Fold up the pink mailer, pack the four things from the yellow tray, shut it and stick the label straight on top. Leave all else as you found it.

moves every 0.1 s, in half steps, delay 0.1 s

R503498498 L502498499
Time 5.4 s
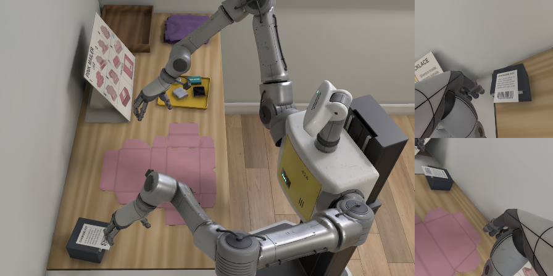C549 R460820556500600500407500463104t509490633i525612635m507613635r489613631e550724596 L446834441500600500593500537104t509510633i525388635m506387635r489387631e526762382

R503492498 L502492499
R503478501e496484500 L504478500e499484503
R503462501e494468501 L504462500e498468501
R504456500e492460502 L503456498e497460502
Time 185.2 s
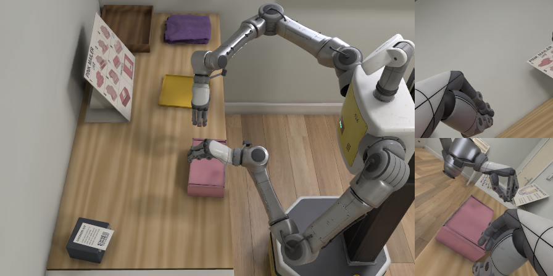C549 R505845569499599489491489401030t515527635i525574635m506574635r489574632e572783653 L497833517420559507559581495000t517458634i525448635m507444635r489445632e588856437

L572500571499496503500e513528567
R503498498500500500500 L572502571499498503500e514526569
L556502553501498502500e512518554
L526498524
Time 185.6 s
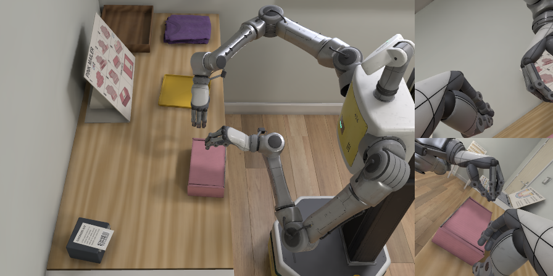C549 R504845569499599486491486401030t515527635i525574635m506574635r489574632e573785653 L513833532418557505557582496000t517458634i525448635m507444635r489445632e591862451

hold
L501500497
hold
hold
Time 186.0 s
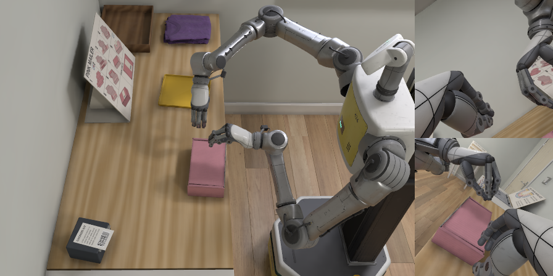C549 R504845569499599486491486401030t515527635i525574635m506574635r489574632e573786653 L514833534418557505557582497000t517458634i525448635m507444635r489445632e592863455

R503496498
R504494495
L501500497
hold
hold
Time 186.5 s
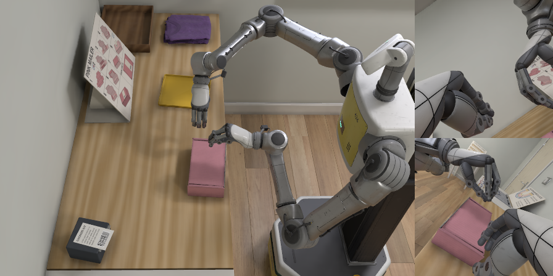C549 R505845568499599486491486401030t515527635i525574635m506574635r489574632e573785653 L514833534418557505557582497000t517458634i525447635m507444635r489445632e592863455

hold
L474500462500502500500t500499499i502492502m500499500r500499500
L447502425499504498500t499506500i502489502m500493501r500493500
L437502407501506497500t498513500i501482501m500487500r500485501e490472410
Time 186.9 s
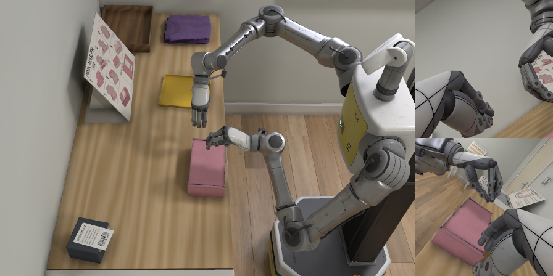C549 R505845569499599486491486401030t515527635i525574635m506574635r489574632e573785653 L510834529419558505558582496000t517458633i526446636m507444635r489444632e592863452

L437502407501506497500t498515501i500486500m500486501r500489499e491466412
L438500409499504498500i499491498m500490500r500491499e494464417
L440500413499504498500t499504500i499493499r500495499e498464424
L439502411501506497500e501464429
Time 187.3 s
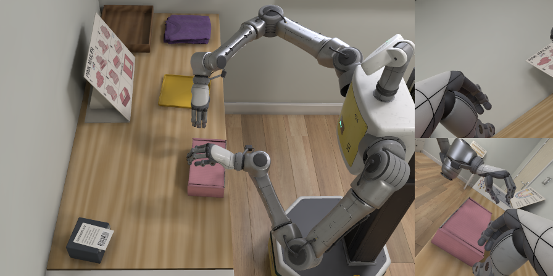C549 R504845568499599486491486401030t515527635i525574635m506574635r489574632e573785653 L496835510420560508559580493026t515472634i526431636m507429635r489431631e590856433

L438502409500506496500t500499500i500497500e502462433
L438504409e501462443
L439506411499504498500
L439510411501506497500
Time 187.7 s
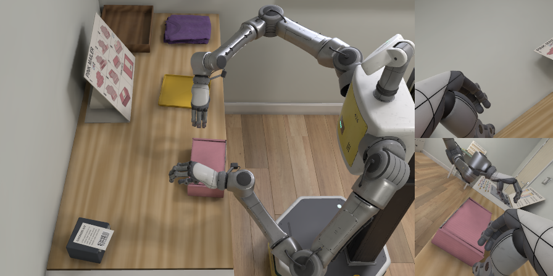C549 R504845568499599486491486401030t515527635i525574635m506574635r489574632e573785653 L481836490422562511561579491028t515472634i525427636m507428635r489428631e591848418

L440512413501506497500t500499500i499501500
L440514413499504498500
L440516413499504498500e492478484
L440518413501504497500
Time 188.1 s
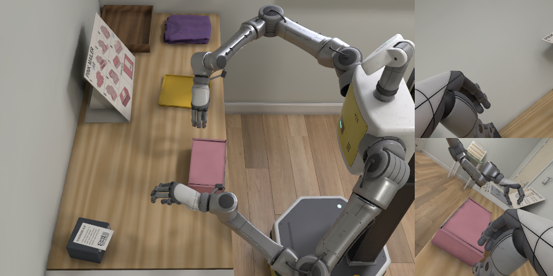C549 R504845568499599486491486401030t515527635i525574635m506574635r489574632e573785653 L468839471424564514562577488027t515471634i525428636m507428635r489428631e591842410

L438516414501504497500
L438516414498504497500
L441518414498504497500
L441518414501504497500
